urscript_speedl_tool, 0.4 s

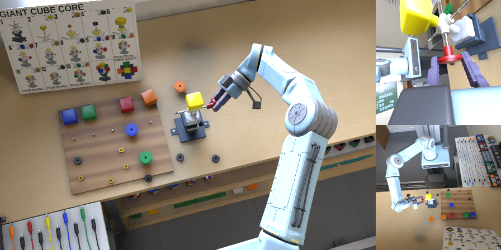R 159 1171 570, -64 44 -63, -19 71 68, 40. Base. Camera 1336, 6 92 40, 100 -6 0

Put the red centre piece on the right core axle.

speedl(in_tool([0.019, 0.000, 0.022, 0.00, 0.00, 0.00]), a=5)
rq_move(152)
set_base([0.000, 0.000, 0.000])
